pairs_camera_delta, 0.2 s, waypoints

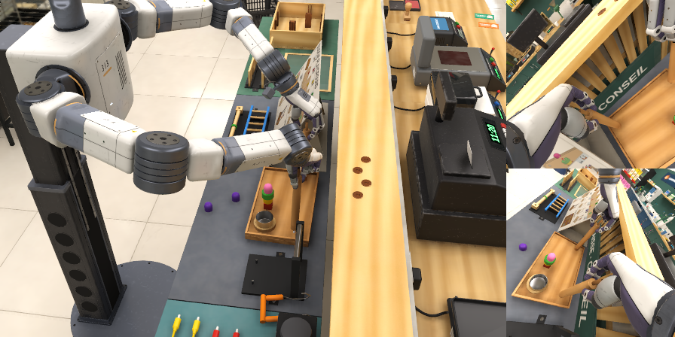R 114 31 1331, 2 77 64, 38 -60 71, 15, tips 15 31 124, 23 60 125, 6 61 125, -10 43 56, -22 42 51. L 155 -104 1513, 2 77 63, -94 -20 28, 14, tips 14 -33 124, 23 -62 125, 6 -62 125, -10 -43 56, -22 -41 51. Camera 1887, -2 -77 -64

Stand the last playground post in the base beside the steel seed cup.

R: position x=+0 y=+1 z=+1 rotation rx=+0.0 ry=+0.0 rz=-0.1 grip=-15 thumb thumb_x=+0 thumb_y=+12 thumb_z=-3 index index_x=-1 index_y=-5 index_z=-2 middle middle_x=+0 middle_y=-7 middle_z=-3 ring ring_x=+0 ring_y=+0 ring_z=+0 little little_x=+0 little_y=+0 little_z=+0 | L: position x=+0 y=+0 z=+0 grip=-14 thumb thumb_x=+1 thumb_y=-16 thumb_z=-6 index index_x=-2 index_y=+10 index_z=-3 middle middle_x=+0 middle_y=+6 middle_z=-2 ring ring_x=+0 ring_y=+0 ring_z=+0 little little_x=+0 little_y=+0 little_z=+0
